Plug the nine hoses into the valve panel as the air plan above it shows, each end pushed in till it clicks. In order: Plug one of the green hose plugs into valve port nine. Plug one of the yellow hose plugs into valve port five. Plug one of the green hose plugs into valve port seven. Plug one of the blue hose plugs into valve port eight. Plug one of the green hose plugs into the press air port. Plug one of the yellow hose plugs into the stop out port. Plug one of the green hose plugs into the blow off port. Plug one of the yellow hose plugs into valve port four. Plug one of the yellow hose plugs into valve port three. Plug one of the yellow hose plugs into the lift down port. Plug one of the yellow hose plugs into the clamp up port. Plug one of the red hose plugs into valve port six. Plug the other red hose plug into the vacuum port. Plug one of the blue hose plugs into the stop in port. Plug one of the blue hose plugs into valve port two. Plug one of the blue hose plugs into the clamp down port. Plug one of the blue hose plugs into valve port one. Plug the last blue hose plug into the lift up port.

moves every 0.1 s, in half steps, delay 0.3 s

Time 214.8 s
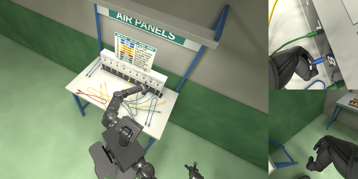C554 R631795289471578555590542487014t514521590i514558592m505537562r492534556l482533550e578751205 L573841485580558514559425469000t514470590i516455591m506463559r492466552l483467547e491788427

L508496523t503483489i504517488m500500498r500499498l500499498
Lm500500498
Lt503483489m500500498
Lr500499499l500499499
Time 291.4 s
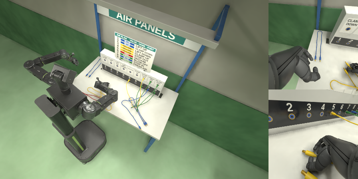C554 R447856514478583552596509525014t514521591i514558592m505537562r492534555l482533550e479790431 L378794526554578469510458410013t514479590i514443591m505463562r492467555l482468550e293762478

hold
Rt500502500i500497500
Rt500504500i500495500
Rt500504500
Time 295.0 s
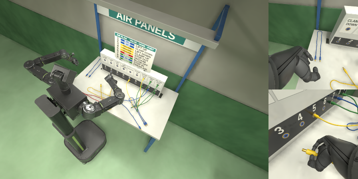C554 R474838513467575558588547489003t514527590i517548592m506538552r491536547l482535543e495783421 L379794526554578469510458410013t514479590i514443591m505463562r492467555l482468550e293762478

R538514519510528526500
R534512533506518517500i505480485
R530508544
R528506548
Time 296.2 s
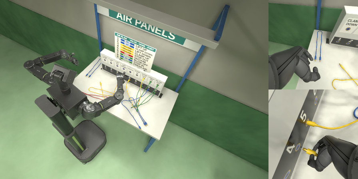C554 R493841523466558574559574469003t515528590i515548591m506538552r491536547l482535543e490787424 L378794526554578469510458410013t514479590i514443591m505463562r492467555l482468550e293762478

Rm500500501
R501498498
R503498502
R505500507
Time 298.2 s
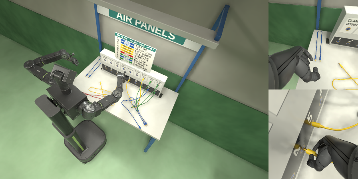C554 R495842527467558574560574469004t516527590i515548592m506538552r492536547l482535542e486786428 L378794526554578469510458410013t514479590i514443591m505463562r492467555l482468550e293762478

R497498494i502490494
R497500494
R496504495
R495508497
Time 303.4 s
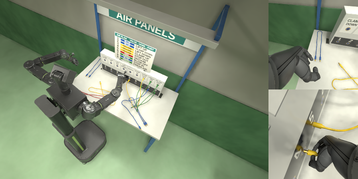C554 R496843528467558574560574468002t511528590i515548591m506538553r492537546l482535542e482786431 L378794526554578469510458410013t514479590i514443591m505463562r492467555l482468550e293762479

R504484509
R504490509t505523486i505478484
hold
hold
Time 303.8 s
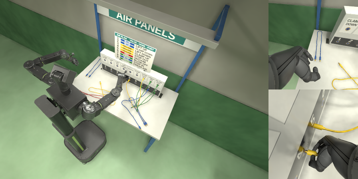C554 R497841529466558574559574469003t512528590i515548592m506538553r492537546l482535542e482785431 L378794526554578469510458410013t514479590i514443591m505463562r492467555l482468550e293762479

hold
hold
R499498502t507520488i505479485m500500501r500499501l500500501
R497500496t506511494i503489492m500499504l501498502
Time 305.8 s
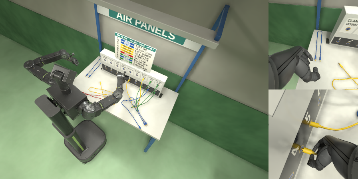C554 R495842526466558574559574469002t515528590i515549592m505536562r492534556l482532550e487787427 L378794526554578469510458410013t514479590i514443591m505463562r492467555l482468550e293762478

Rt502516490i503486488l501500498
Rt502517490i503484489m500500497l501500498
R502496501m500500497r500500498l501500498
R504492505t503517490i503485490r500500498l500500498
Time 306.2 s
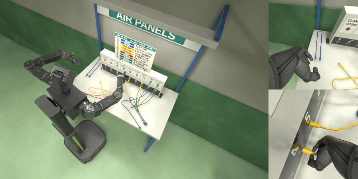C554 R495842526466558574559574469001t514528590i516547592m505536561r492534554l482533549e487787427 L378794526554578469510458410013t514479590i514443591m505463562r492467555l482468550e293762478

R507492508i503485490m500500497r500500498l500500498
R509492512r500500498l500500498
R509492517m500500498r500500498
R511492518i504484489m500500498r500501498l500501498
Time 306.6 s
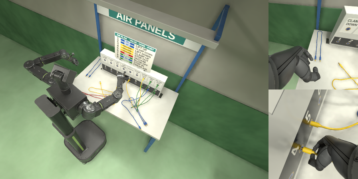C554 R495842526466558574559574469000t514531589i516545590m505537558r492534551l483533546e486787427 L378794526554578469510458410013t514479590i514443591m505463562r492467555l482468550e293762478

R511494518
R510494515m500500498
Rr499501499l500501499
hold
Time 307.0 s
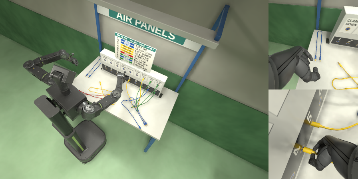C554 R495841527466558574559574468000t514531589i516545591m505537555r492534549l482533544e484786429 L378794525554578469510458410013t514479590i514443591m505463562r492467555l482468550e293762479

hold
R506492501m500501499r500501499l500501500 L513510501502502501500
R504490493t502510494i502490494m500500501r500500501l500500501 L530522501504502500500
R506488490t501499500i500502499m500500505r500498503l500499503 L556542499509506500500
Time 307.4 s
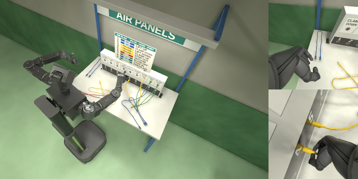C554 R495841528466558574559574468000t514531589i516545591m505537553r491535548l482534543e483786430 L378794525554578469510458410013t514479590i514443591m505463562r492467555l482468550e293762479

R509484484t500491501i498512500m500499509r500498506l501498506 L577558497513508498500
R513478473t500489502i498513500r500499504l500499503 L594572496517512498500
R510476458t501490501i499510500l500500502e547496457 L602582498520512497500
R499478437t500496500i499503501r500500502l500500501e560502435 L605590501523512497500
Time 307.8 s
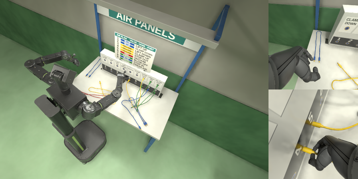C554 R495841528467558574559574468000t514531590i516546591m505537555r491535549l482534544e485786429 L382797526553579470509460409013t514479590i514443591m505463562r492467555l482468550e295761481

R483482415501498498500e568506419 L603592505524514495500
R474482396499496497500t500501499i500499500r500500502l500500501e569508401 L599590507522514494500
R475480381497492496500l500500501e566504395 L590584507519514495500
R495472374495484493500e563490391 L572566506516510495500
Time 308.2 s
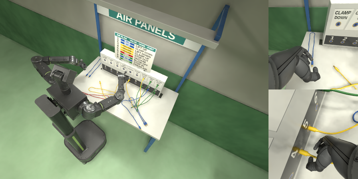C554 R497838522467558575559574469015t514520591i514559591m505537562r491534554l482533548e493786422 L399811527552582475502469405013t514479590i514443591m505463562r492467555l482468550e304759493

R516462369492476489500l501500501e561476387 L551548503513506498500
R538452367493472484500e557464383 L529526502508504498500
R549446367492470482500e549456381
R554440367492468482500e540450376
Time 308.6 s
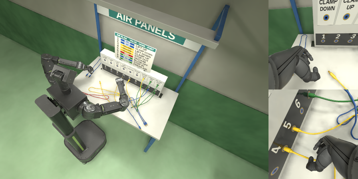C554 R494834504466559573563572470014t514521590i514558591m505537562r491534555l482533549e504786404 L414825529552583479493480402013t514479590i514443591m505463562r492467555l482468550e318761504

R556438368494468483500e529446374
R554436367494470483500
R551436368495474484500
R548438366497476485500
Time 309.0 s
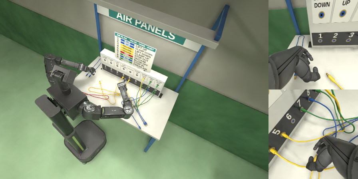C554 R501826482462566565574564479014t514521590i514558591m505537562r491534556l482533550e513780384 L418829530552583481491483402013t514479590i514443591m505463562r492467555l482468550e322763506

R544438364497476485500
R541438362496476486500
R539440361498478487500
R534442361500480488500
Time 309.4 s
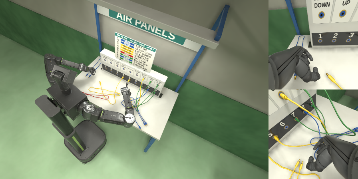C554 R510816459459571557582556490014t514521590i514558591m505537562r491534556l482533550e515771361 L418829530552583481491483402013t514479590i514443591m505463562r492467555l482468550e322763506

R533444360500482488500
R529446363500482488500
R527450371499482490500
R520460394499486493500
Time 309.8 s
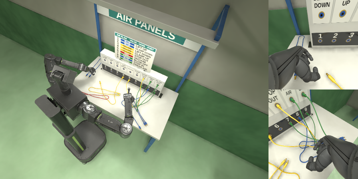C554 R516807439458575552587549499014t514521590i514558591m505537562r491534556l482533550e509762337 L418829530552583481491483402013t514479590i514443591m505463562r492467555l482468550e322763506

R514472423500490496500e447484447
R508484457e470494472
R503492479
hold
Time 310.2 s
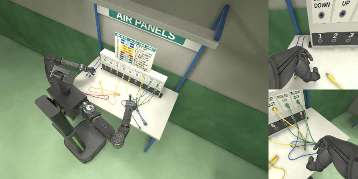C554 R522798414458578547590543508014t514521590i514558591m505537562r491534556l482533550e496753319 L418829530552583481491483402013t514479590i514443591m505463562r492467555l482468550e322763506

R499498497498500499500
hold
hold
hold
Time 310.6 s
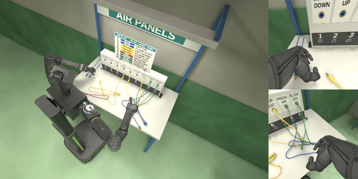C554 R523796409458578546590542511014t514521590i514558591m505537562r491534556l482533550e492752315 L418829530552583481491483402013t514479590i514443591m505463562r492467555l482468550e323763506

hold
hold
R497500501
hold
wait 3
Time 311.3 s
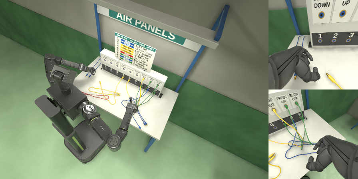C554 R523796409458578546590542510014t514521590i514558591m505537562r491534556l482533550e492752315 L418829530552583481491483402013t514479590i514443591m505463562r492467555l482468550e322763506

B500494499
B499483498
B499470496
B499459495
R508502491502500501500 B498449494
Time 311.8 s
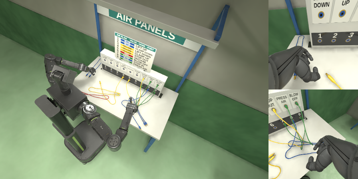C554 R524795408459579546590542510014t514521590i514558591m505537562r491534556l482533550e492752315 L419829529552583481491483402013t514479590i514443591m505463562r492467555l482468550e323763506

B497443493
L499498497 B497440492
R497498498 B498439492
B498441492
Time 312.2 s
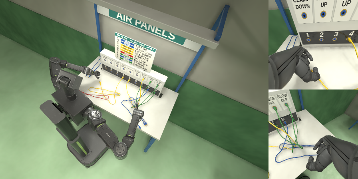C554 R539796394459578547590542509014t514521590i514558591m505537562r491534556l482533550e503752303 L436829516552583480489483402013t514479590i514443591m505463562r492467555l482468550e337763496

B498446493
B498453494
B499462495
B499473497
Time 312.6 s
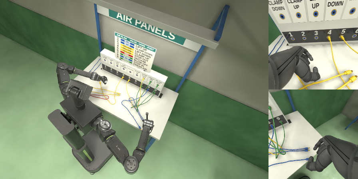C554 R558796373460578548590542507014t514521590i514558591m505537562r491534556l482533550e520752283 L458829498551583479487483402013t514479590i514443591m505463562r492467555l482468550e359763480

B499486498
hold
hold
hold
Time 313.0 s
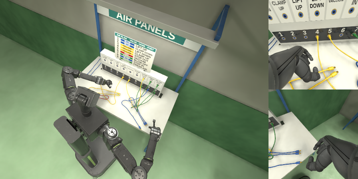C554 R569796361461578548591542506014t514521590i514558591m505537562r491534556l482533550e531752270 L470829487551583479486484402013t514479590i514443591m505463562r492467555l482468550e372763470

hold
hold
R500500496
hold
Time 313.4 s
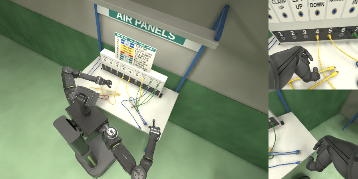C554 R568796362461578548591542505014t514521590i514558591m505537562r491534556l482533550e532752269 L469829488551583478486483402013t514479590i514443591m505463562r492467555l482468550e373763469

hold
hold
hold
L501500498
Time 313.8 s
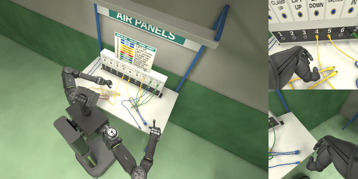C554 R568796361461578548591542505014t514521590i514558591m505537562r491534556l482533550e532752269 L470829487551583478486483402013t514479590i514443591m505463562r492467555l482468550e373763469

L509508491503502499500
L522520485506504497500
L540544479512508495500
L554566478517512494500
L555580483520514493500
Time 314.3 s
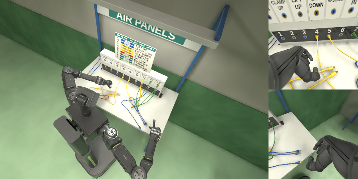C554 R568796361461578548591542505014t514521590i514558591m505537562r491534556l482533550e532752269 L470829487551583479486484402013t514479590i514443591m505463562r492467555l482468550e374763469

L548582492518512492500
L532566500515510494500
L519546504510506494500e530532501
L505526503e518514501
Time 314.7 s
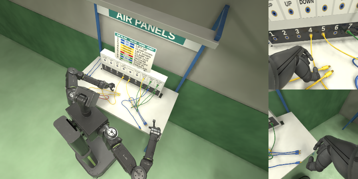C554 R568796361461578548591542505014t514521590i514558591m505537562r491534556l482533550e532752269 L478839484552583482479492402013t514479590i514443591m505463562r492467555l482468550e382769472

Le509506500
hold
hold
hold
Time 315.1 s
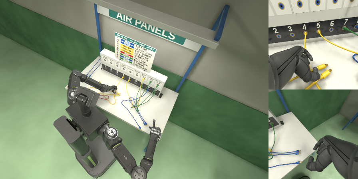C554 R568796361461578548591542505014t514521590i514558591m505537562r491534556l482533550e532752269 L483848485554583486475500403013t514479590i514443591m505463562r492467555l482468550e388775472

hold
hold
L499498502
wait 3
L506510501489502503500
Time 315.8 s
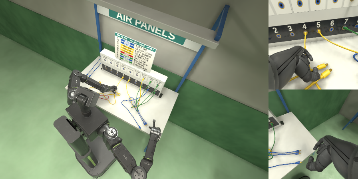C554 R568796361461578548591542505014t514521590i514558591m505537562r491534556l482533550e532752269 L483849485554583486475500403013t514479590i514443591m505463562r492467555l482468550e388776472

L517520503478504506500
L527532501466506511500
L531536502464506512500
L526534503472504509500
L516526504
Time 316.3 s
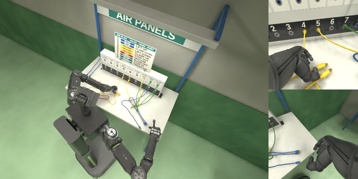C554 R568796361461578548591542505014t514521590i514558591m505537562r491534556l482533550e532752269 L484850485553583481474495404013t514479590i514443591m505463562r492467555l482468550e390775473

L508516511
L504508518r499499501
L506504526
L507504532
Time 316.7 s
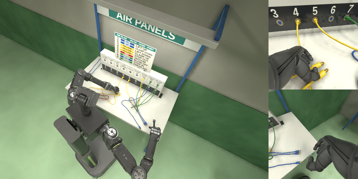C554 R568796361461578548591542505014t514521590i514558591m505537562r491534556l482533550e532752269 L489856485548581466472477407013t514479590i514443591m505463562r492467555l482468550e399774474

L508504527512502495500
L502506517525502491500
L496506503534500489500r500498502e471548486
L493504496536500488500
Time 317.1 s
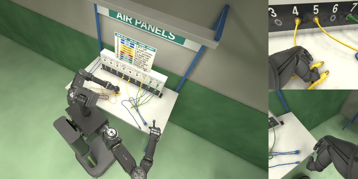C554 R568796361461578548591542505014t514521590i514558591m505537562r491534556l482533550e532752269 L490857489548581466472476407013t514479590i514443591m505463562r491467554l482468550e401773475

L495502497526500490500r500498503
L498500499516500493500
hold
Lt500497500i500502500r501500500
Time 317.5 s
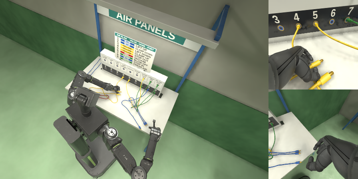C554 R568796361461578548591542505014t514521590i514558591m505537562r491534556l482533550e532752269 L490857490551583478471493405013t514479590i514443591m505463562r491466555l482468550e398779473

Lt500495500i500504500r500501499
Li500504500
Li500504500
Lt500498500i500504500
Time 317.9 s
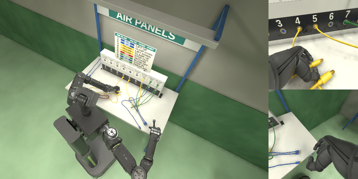C554 R568796361461578548591542505014t514521590i514558591m505537562r491534556l482533550e532752269 L490858491553583484471500404013t514478590i514443591m505463562r492465556l482468550e397782472

Lt500499500i500505500
Lt501498498i501504498
Lt502488493i503512493m500500498r500500498l500499499
Lt502479488i504519487m500500497l501500498
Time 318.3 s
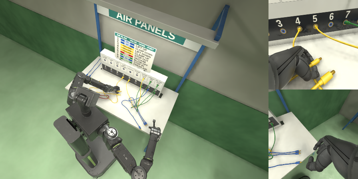C554 R568796361461578548591542505014t514521590i514558591m505537562r491534556l482533550e532752269 L490858491553583484471500404006t514474591i515448592m505463562r491466555l482468550e396782472

Lt502478487i503520486r500500497l501500498
L498498499t503479488m500500497l501500498
L498490499t504483491i503517489r500500498l501500498
L498476499t503487494i502513492m500500497r500500498l500500498
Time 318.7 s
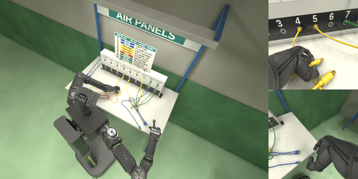C554 R568796361461578548591542505014t514521590i514558591m505537562r491534556l482533550e532752269 L490858491553583484471500404004t515473589i518450591m506463561r491466555l482467549e396782472

L498458499t503490496i502511494r500500498l500500498
L498446499m500500497r500500498l500500498
L498448499r500500498
L498456499e490472506
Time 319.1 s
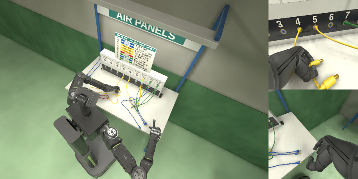C554 R568796361461578548591542505014t514521590i514558591m505537562r491534556l482533550e532752269 L490856490553583484471500404003t513472589i515450592m506463557r492466552l483467546e396781472

L498474499t502489495i502512493m500499498r500499498l500499499e495480504
Le501488503
L498496499t503488495i502513493
Lr500499499l500499499
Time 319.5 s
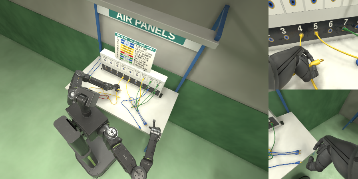C554 R568796361461578548591542505014t514521590i514558591m505537562r491534556l482533550e532752269 L490848491553583484471500404003t513472589i516450592m506463554r492467549l482467544e394777473

Lt503487494i502513492
hold
L498494499498498499500r500499499l500499500
L497480496495492502500i503513492
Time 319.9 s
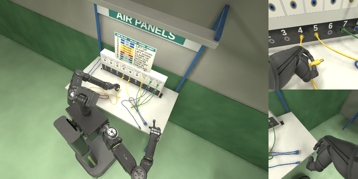C554 R568796361461578548591542505014t514521590i514558591m505537562r491534556l482533550e532752269 L490847491553583484471500404003t513472590i516451592m506462553r492466548l482466543e394775473

L497462494489480503500
L493442492481464505500
L487432495474452506500t503485492i503515490
L479432500469444506500t503482491i504517489
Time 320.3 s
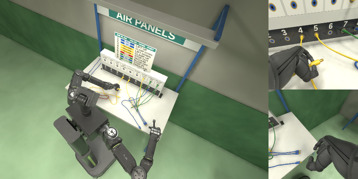C554 R568796361461578548591542505014t514521590i514558591m505537562r491534556l482533550e532752269 L490846490553583484472499404003t513472590i515451592m506462553r492464547l482465543e394775474

L472444509466440504500t503480489i504519487e500470504
L465462522465438501500t504479487i504520484e498474503
L461478533463438496500t505478486i505521483
L455494544464438494500
